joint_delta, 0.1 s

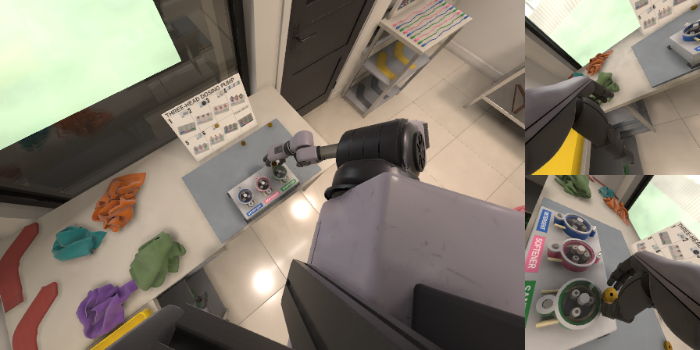R joints -49 39 117 29 -27 -2, 229 -380 916, 0 0 -100, 94 34 0, 34, tips 15 22 124, 23 71 125, 5 71 125, -11 40 66, -27 37 59. L joints -39 3 143 13 -69 -19, 250 240 1022, 0 0 -100, -94 34 0, 96, tips 15 12 123, 26 -105 124, 5 -106 125, -16 -106 122, -40 -102 103. Torso joints 647. Base. Camera 177 -49 1732, 10 -30 -95, -94 -33 0

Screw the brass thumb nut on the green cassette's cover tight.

R523614492827466135499t499500500i500501500m500500500r500500501l500501499 L500501500499500500500 B500500500
